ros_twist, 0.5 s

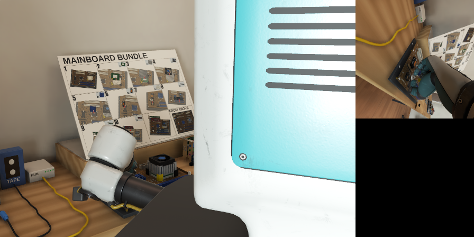R 381 -410 39, -29 -56 -78, 88 -48 2, 8, tips 17 28 106, 18 57 109, 6 44 68, -10 42 60, -21 40 54. Base. Camera -17 316 432, 36 -90 -26, -93 -37 1

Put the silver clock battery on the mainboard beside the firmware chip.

twist: {linear: {x: 0.000, y: -0.001, z: -0.013}, angular: {x: 0.00, y: 0.00, z: 0.00}}
gripper: {position: 0.004}
thumb: {thumb_x: 0.000, thumb_y: 0.000, thumb_z: 0.000}
index: {index_x: 0.000, index_y: 0.000, index_z: 0.000}
middle: {middle_x: 0.000, middle_y: 0.000, middle_z: 0.000}
ring: {ring_x: 0.000, ring_y: 0.000, ring_z: 0.000}
little: {little_x: 0.000, little_y: 0.000, little_z: 0.000}
cmd_vel: {linear: {x: 0.000, y: 0.000}, angular: {z: 0.000}}
